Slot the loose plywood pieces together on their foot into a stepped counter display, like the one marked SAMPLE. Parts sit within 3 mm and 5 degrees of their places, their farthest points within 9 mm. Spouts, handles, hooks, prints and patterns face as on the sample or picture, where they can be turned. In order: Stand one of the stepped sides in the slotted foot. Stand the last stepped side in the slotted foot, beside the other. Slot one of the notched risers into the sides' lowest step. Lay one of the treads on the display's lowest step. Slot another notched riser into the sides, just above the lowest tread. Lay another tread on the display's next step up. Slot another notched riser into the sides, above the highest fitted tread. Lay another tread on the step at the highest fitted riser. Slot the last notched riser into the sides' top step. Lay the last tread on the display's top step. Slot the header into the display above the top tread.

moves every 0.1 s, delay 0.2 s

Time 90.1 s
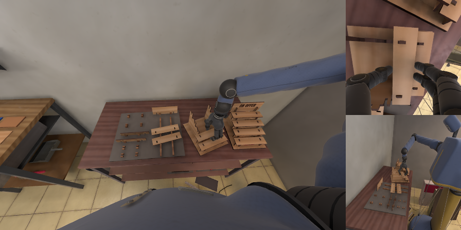C551 R565674354500600497539497408053t500462676i515537678m485537678e658539338

Ri500503500m500503500
hold
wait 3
R499493499t500508501i500491500m500491500
R499485499t500512501i500488500m500488500
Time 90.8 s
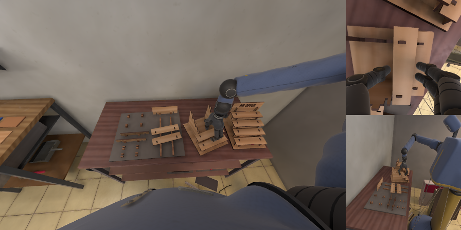C551 R565674354500600497539497408062t500457676i515542678m485542678e658539338

R497472499t500512500i500488500m500487500e505482493
R493462498t500513500i500488500m500487500
R481457498500501500500m500492500
R468461498500502499500t500505499i500497499m500497499
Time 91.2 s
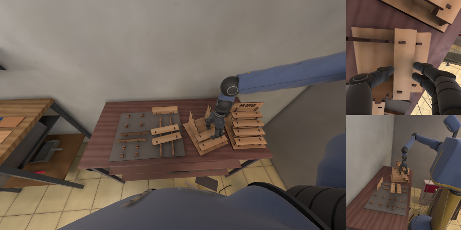C551 R564666354500600497539498408039t500468677i515530678m485530678e659532336

R456472498499503499500t500503500i500497500m500496500e466480529
R448485498499503499500t500504499i500497499m500497499e458486536
R445496498499503500500t500508497i500493498m500493498e453495537
R445502497499504500500t500501500i500499500m500499500e451501536
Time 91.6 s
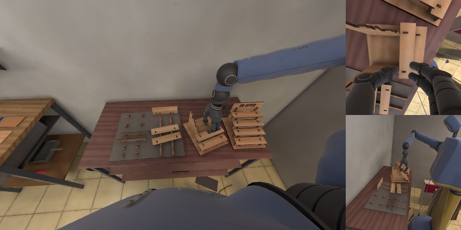C551 R552653354500600497536498407026t500476676i515524678m485524678e650525344

R446506497499504500500t500504499i500497499m500497499e451505534
R446509497500504500500t500498502i500500501m500500501e450509532
R446510496500503500500t500502500i500498500m500498500e448511530
R446510496500503500500t500498501i500500501m500501501e449512527
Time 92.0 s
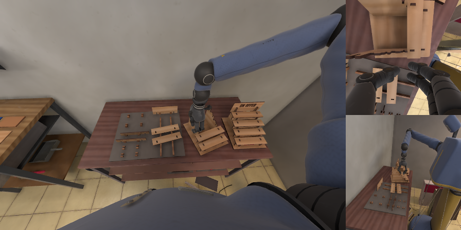C551 R530653352501600496531496405018t500480676i515520677m485520677e627523360

R446510497500504501500e450512522
R446511497500504501500e448513519
R446510497500503500500e450513518
R446510497500503500500e448514515
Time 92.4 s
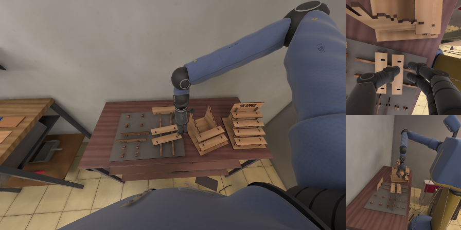C551 R508658351501600495526495404017t500480676i515520678m485519678e603527372

R446510497500504500500e449514512
R446510497500504501500e450515509
R446510497500503501500
R446511497500503501500
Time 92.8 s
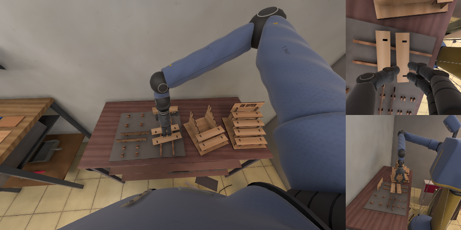C551 R485662350502600495521494402018t500479676i515520678m485520678e579531378

R446511497500504500500
R446511497500504500500e451515501
R446511497500503501500e451515498
R448513496500503501500e454514497
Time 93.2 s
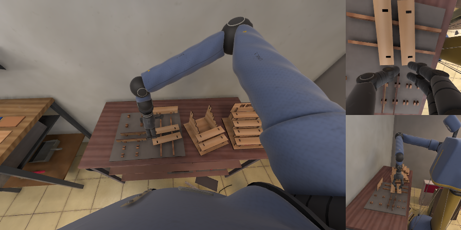C551 R463668349501600494516494401018t500479676i515520678m485520678e557539381

R452513497500503501500e457515495
R459514497501503500500e464517496
R471512498501502500500e474516496
R484509499e486509498
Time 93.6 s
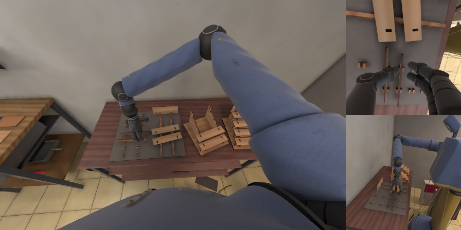C551 R442673348501600493511493401018t500479676i515520678m485520678e536544379

R494504499500501501500
hold
R500499499
hold
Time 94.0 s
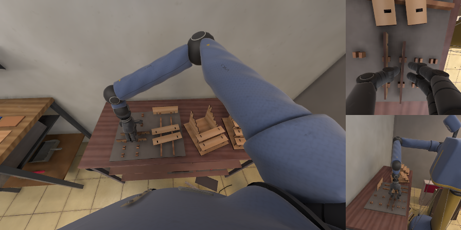C551 R433677347501600493509493401018t500479676i515520678m485520678e529548378

hold
hold
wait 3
R501500499
hold
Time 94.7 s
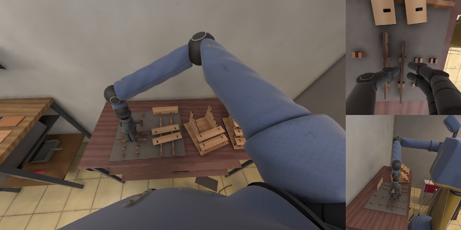C551 R433677347500600493509493401018t500479676i515520678m485520678e529548378

hold
hold
R499502499
R499506499
R499511499
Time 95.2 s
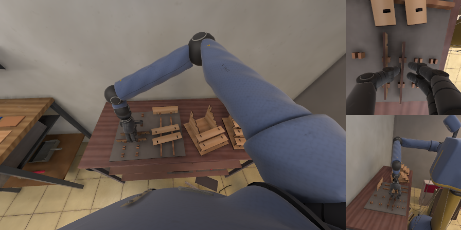C551 R434678347500600493509493401018t500479676i515520678m485520678e529549378

R500514499
R500513499
R500508499
R499503499
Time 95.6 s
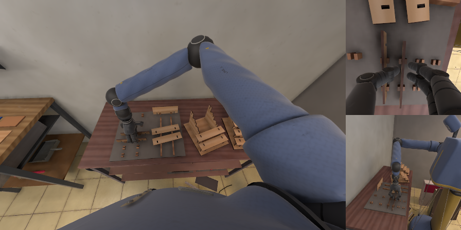C551 R434683347501600493509493401018t500479676i515520678m485520678e528553378

hold
hold
hold
R499500499t500505500i500495500m500495500
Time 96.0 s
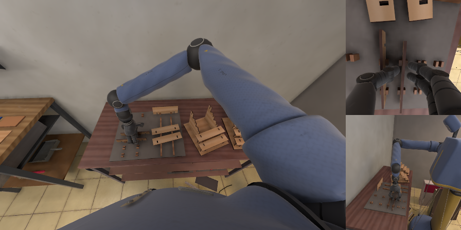C551 R433684347500600493509493401018t500479676i515520678m485520678e528553378

R500501499
R500501499t500505500i500495500m500495500
Rt500505500i500495500m500495500
R499500499t500505500i500495500m500495500
Rt500505500i500495500m500495500
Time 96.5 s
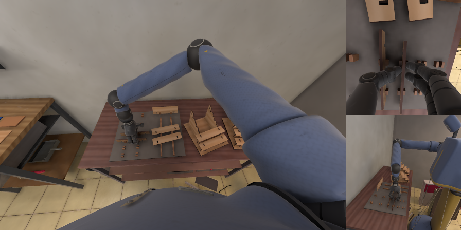C551 R434685347500600493509493401008t500484676i515515678m485515678e528554378

Rt500503499i500497499m500497499
Rt500512494i500490495m500490495
R499499499t500521489i500483492m500484492
R499497499t500523487i500480490m500482491
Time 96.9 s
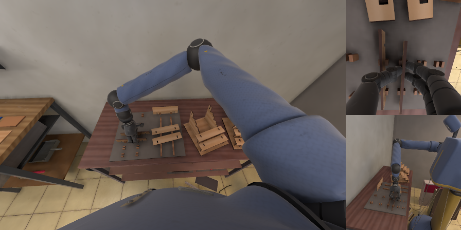C551 R433685347500600493509493401003t500487677i515513679m485512679e528554378

R499491499m500482492
R500483499i500479490
R501467499t500523488m500482492
R505457499i500482492
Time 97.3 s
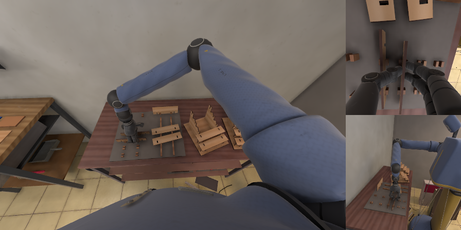C551 R433683347500600493509493401000t500489676i515512677m485511678e528554377

R511449501500499500500e517464502
R519448501e522461501
R529452503500498499500e532466502
R539460504500497499500e540467501
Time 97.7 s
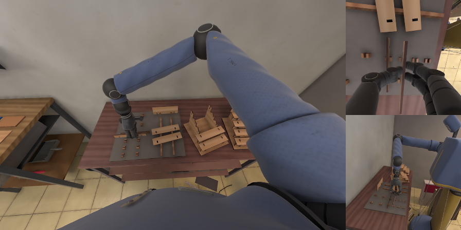C551 R437665348500600493510493401000t500489676i515512677m485511678e533542378

R547469505499497500500e544456497
R552479506499497500500e549462496
R555487506499496499500e553478497
R557494506500496499500e556491497
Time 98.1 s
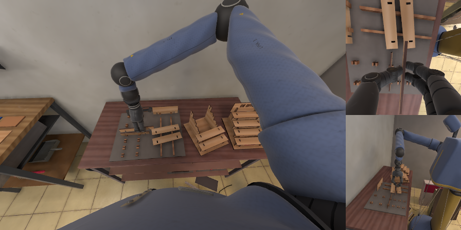C551 R454650350500600494513494401000t500489676i515512677m485511678e548525378

R557498507500496499500e556494495
R557499507499496499500e558497493
R556499506499496499500e556496490
R556499505500496499500
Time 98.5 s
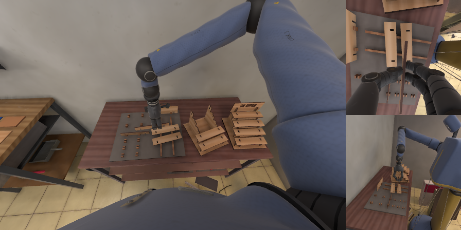C551 R481648354501600493520493402000t500489676i515512677m485511678e578518376

R556499505500496499500
R556499506500496499500
R556499507500496499500e557498480
R556499506500496500500e556497476
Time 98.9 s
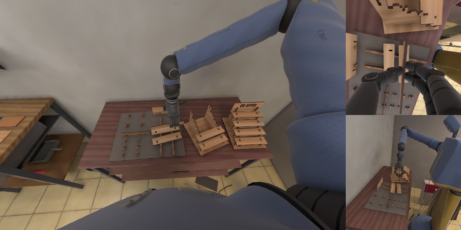C551 R502647357501600493525493403000t500489676i515512677m485511678e596516372

R556499506500497499500e557498474
R556499506500497499500e554502472
R556500506500496499500e552503470
R556500506500496499500e553502467
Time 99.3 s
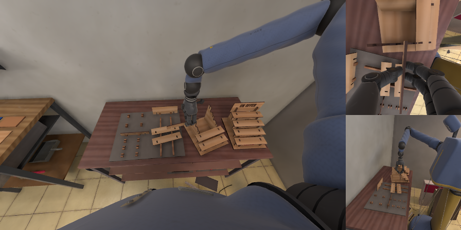C551 R526648360501600493530493405000t500489676i515512677m485511678e619516362

R556502506500496499500e550505466
R555505506500496499500e547512466
R550511506500497499500e545521468
R544516505500497499500e536522473
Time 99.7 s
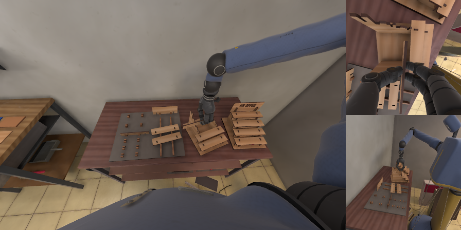C551 R553649364502600493536493407000t500489676i515512677m485511678e646518345

R528518502e522517484
R513516501501499499500e509511494
R502511500
R499506499
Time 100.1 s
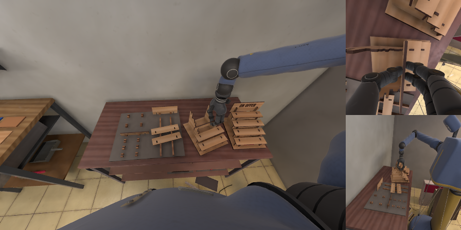C551 R566656366502600493539493408000t500489676i515512677m485511678e655525338

R499502498
hold
hold
hold
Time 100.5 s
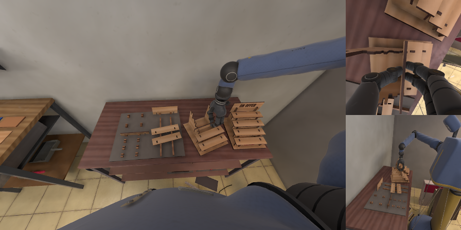C551 R567659366503600494539493408000t500489676i515512677m485511678e656527339

hold
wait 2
R498498499
hold
hold
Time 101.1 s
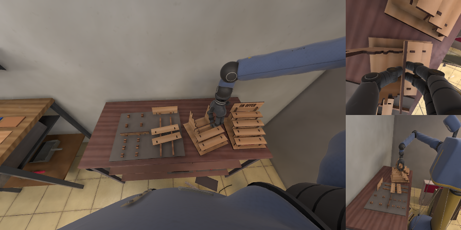C551 R567659366503600494539493408000t500489676i515512677m485511678e656526339

hold
R499500500499499500500
R500503501497499500500
R500506501
R500508500
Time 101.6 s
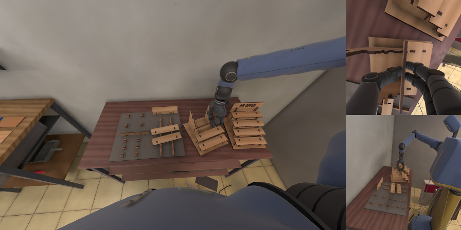C551 R567659366503600493540492409000t500489676i515512677m485511678e655526339

R499509499
R499508499
R499506499
R499505499
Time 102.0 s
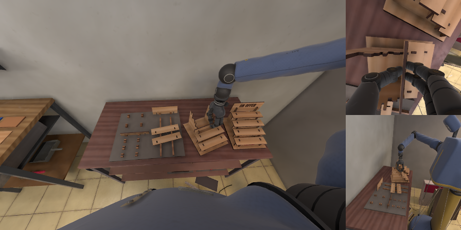C551 R567663366503600491540490409000t500489676i515512677m485511678e654529340

R498505499
R498505499
R499505499
R499506499
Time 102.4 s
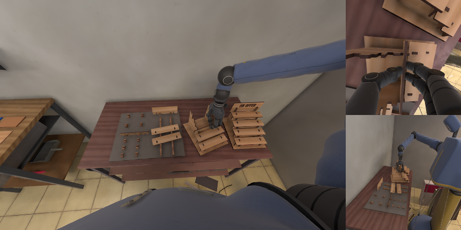C551 R567666366503600491540490409000t500489676i515512677m485512678e654531341

R499507500t500522489m500481491
R499507500
hold
hold
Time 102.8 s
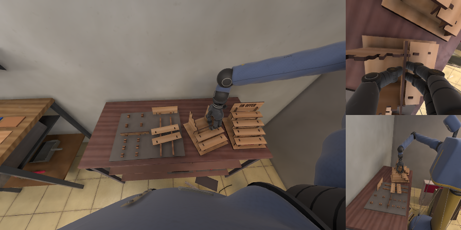C551 R567669366503600491540490409000t500489676i515512678m485512678e654532342

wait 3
R500500499t500511495i500490496m500490496
R500499499t500501500i500499500m500499500
Rt500499500i500501500m500501500
Rt500498500i500503500m500503500
Rt500497500i500504500m500503500
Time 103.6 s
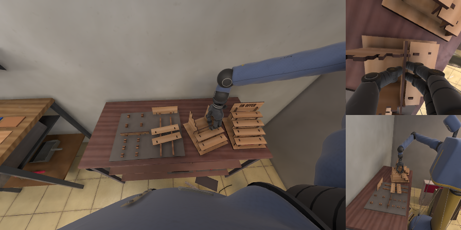C551 R567669367503600491540491409002t500488676i515513678m485512678e654533342

Rt500493500i500506500m500506500
Rt500493500
Ri500503500
hold
